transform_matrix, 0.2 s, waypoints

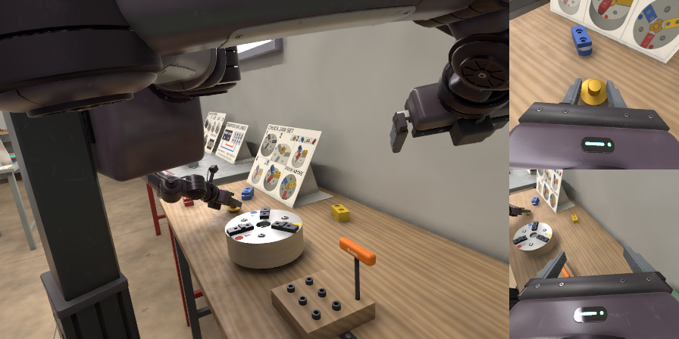R 304 -463 1132, 70 46 -55, 61 -78 12, 110. L 457 283 814, 80 17 -57, 21 -98 0, 46. Base. Camera -198 -628 1232, 63 73 -26, 74 -67 -10
right matrix: 0.378 0.608 0.698 0.304 0.419 -0.785 0.456 -0.463 0.826 0.121 -0.551 1.132; gripper: 0.110
left matrix: 0.561 0.209 0.801 0.457 0.120 -0.978 0.172 0.283 0.819 -0.001 -0.573 0.814; gripper: 0.046
base: 0.000 0.000 0.000

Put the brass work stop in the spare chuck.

right matrix: 0.377 0.608 0.699 0.304 0.420 -0.785 0.456 -0.463 0.826 0.122 -0.551 1.132
left matrix: 0.561 0.209 0.801 0.457 0.119 -0.978 0.172 0.282 0.819 -0.001 -0.574 0.815; gripper: 0.006
